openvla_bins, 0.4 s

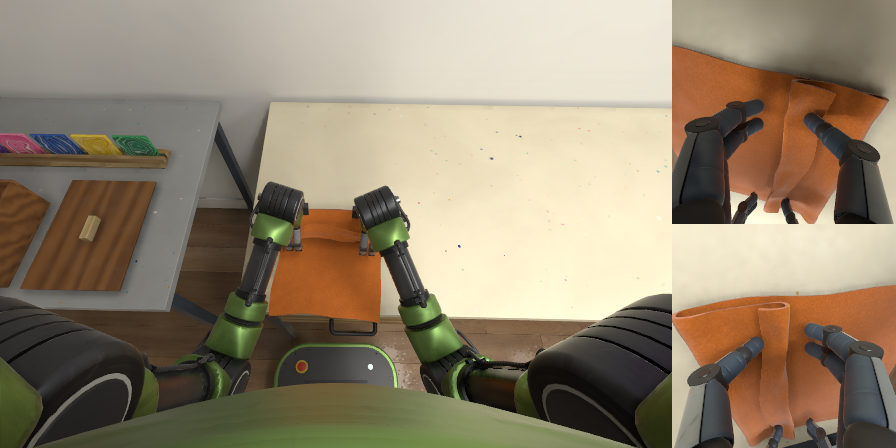R 83 43 843, -1 59 81, -8 81 -59, 44, tips 0 -31 146, 12 30 146, -12 31 147. L -108 32 848, 0 59 81, 1 -81 59, 44, tips 0 31 146, 12 -30 146, -12 -30 147. Base. Head 0 63. Camera 1603, 0 -45 -89

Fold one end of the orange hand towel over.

128 125 123 128 128 128 44 128 137 126 128 120 127 128 119 128 128 125 123 128 128 128 39 128 118 126 128 136 127 128 137 127 128 128 128 128 128
